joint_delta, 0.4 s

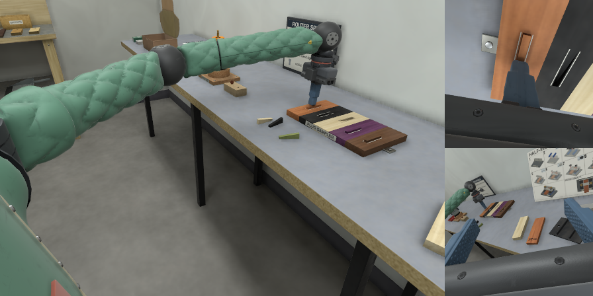R joints 13 46 44 133 -86 74 12, 537 -502 1114, 82 57 -7, 53 -80 -29, 110. L joints 91 37 -83 63 -91 101 22, 978 354 865, -8 1 -100, -8 -100 0, 0. Torso joints 459. Base. Camera 203 -282 1245, 46 73 -51, 84 -54 -1

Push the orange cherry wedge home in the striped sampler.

R500501497499499499500500 L487499497498496487498500 B500500500
